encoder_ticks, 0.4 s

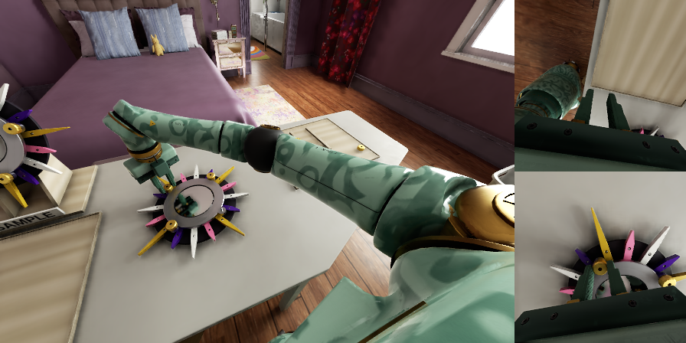R joints 91 4 -68 56 -157 121 173, 644 -43 52, 1 0 -100, 23 -97 1, 24. L joints 99 67 -67 132 145 -130 7, 414 277 163, -1 0 -100, 96 -27 -1, 24. Torso joints 171. Base. Head -37 46. Camera 210 -48 468, 55 -42 -72, -60 -80 0
3080,2091,1277,2685,261,3419,4014,24,3170,2807,1281,3546,3701,565,2128,24,171,0,0,2048,1628,2572

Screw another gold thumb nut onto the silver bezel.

3080,2089,1278,2680,261,3416,4013,35,3170,2807,1281,3546,3701,565,2128,24,171,0,0,2048,1628,2572
